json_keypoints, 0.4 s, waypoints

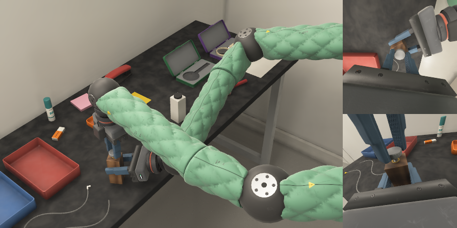R 940 -283 62, 95 -24 -21, -24 -97 0, 40. L 928 -280 124, 0 0 -100, -53 85 0, 29. Camera 823 631 986, -6 -77 -63, -99 10 -3
{"right": {"points": [826.7, -254.2, 87.7, 947.6, -253.5, 62.1, 933.2, -311.6, 62.1]}, "left": {"points": [927.9, -280.1, 244.1, 915.1, -259.3, 124.1, 941.2, -300.5, 124.1]}}

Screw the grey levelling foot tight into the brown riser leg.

{"right": {"points": [826.2, -254.0, 87.5, 946.0, -258.0, 62.2, 934.1, -306.3, 62.2]}, "left": {"points": [929.3, -280.1, 244.0, 932.2, -270.8, 124.0, 925.5, -289.6, 124.1]}}
